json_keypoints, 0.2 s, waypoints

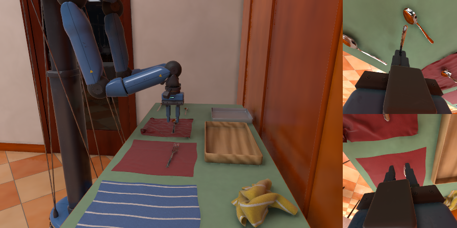R 451 -120 118, 0 0 -100, 100 1 0, 30. L 384 406 74, 0 0 -100, 51 -86 0, 5. Base. Camera 597 -1183 468, -14 95 -29, 99 14 -1
{"right": {"points": [451.4, -120.1, 237.8, 425.8, -120.1, 117.9, 476.1, -119.5, 117.7]}, "left": {"points": [383.6, 405.0, 194.4, 390.0, 394.9, 74.3, 377.3, 416.3, 74.4]}, "base": [0.0, 0.0, 0.000]}

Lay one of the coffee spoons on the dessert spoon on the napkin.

{"right": {"points": [454.7, -117.2, 236.7, 429.2, -117.4, 116.8, 479.4, -116.8, 116.6]}, "left": {"points": [386.6, 384.8, 196.3, 391.7, 373.2, 76.4, 382.5, 395.8, 76.3]}, "base": [-0.1, 0.0, 0.000]}
